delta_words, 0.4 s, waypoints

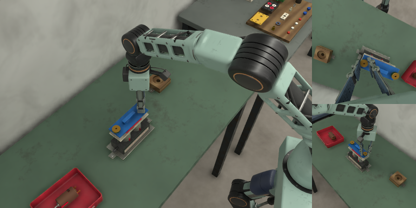R -46 839 657, 0 100 0, -1 0 -100, 25. Base. Camera 1841, 0 79 62, 100 -1 0

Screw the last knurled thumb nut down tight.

R left 1 up 2 away 1 cw 12 close 10
